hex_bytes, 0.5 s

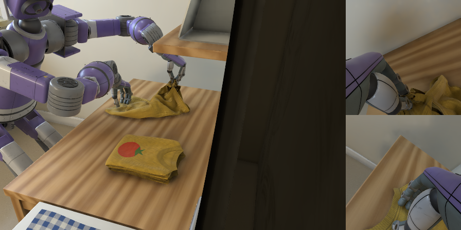R -215 577 1128, 1 100 2, 36 -2 93, 28, tips 15 25 124, 21 67 125, 4 69 125, -13 64 122. L 29 474 1153, 0 100 0, -100 0 -2, 0, tips 15 -37 125, 21 -51 126, 3 -47 126, -13 -47 122. Base. Camera 592, 2 49 87, 100 -3 0

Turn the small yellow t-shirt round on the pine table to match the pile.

800800800800800800B3480080080080080080080080080080080080077F6187B080180D709FFF800800800800800800800800800800800800800800800
